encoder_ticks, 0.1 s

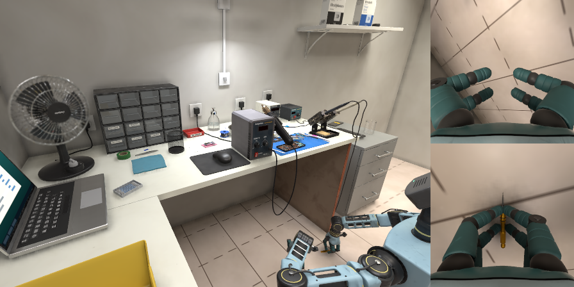R joints 44 37 -77 76 57 -66 -123, 461 -212 15, 1 0 -100, -97 25 -1, 0, tips 18 -5 130, 19 8 130, -19 12 130, -19 -10 131. L joints 91 77 -110 136 -117 55 -143, 403 204 245, 34 -23 -91, -80 44 -41, 29, tips 19 22 109, 19 -22 109, -19 -22 109, -19 22 109. Torso joints 45. Base. Camera -143 908 1214, 83 -41 -39, -45 -89 -2
2553,2466,1167,2915,2697,1295,648,0,18,-5,130,19,8,130,-19,12,130,-19,-10,131,3083,2919,793,3592,716,2679,423,29,19,22,109,19,-22,109,-19,-22,109,-19,22,109,45,0,0,2048

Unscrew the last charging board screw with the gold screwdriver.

2553,2465,1166,2914,2700,1292,645,0,18,-2,129,19,2,128,-19,7,128,-19,0,128,3084,2918,793,3592,717,2679,423,29,19,23,109,19,-23,109,-19,-22,109,-19,22,109,44,0,0,2048
